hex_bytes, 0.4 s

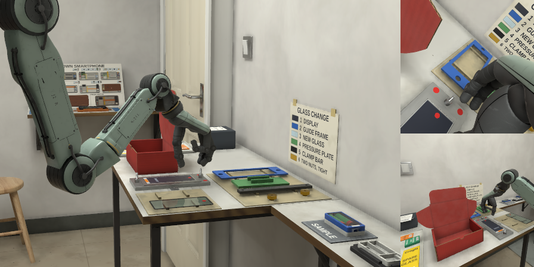R -22 372 1583, 0 100 -1, 90 0 43, 47, tips 19 23 149, 31 89 150, 8 89 150, -13 48 80. Camera 1288, 0 18 98, 100 -1 0

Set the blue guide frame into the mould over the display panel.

780AD97B17FA8073344DC7FE74F8018018B48018018B8801800800800
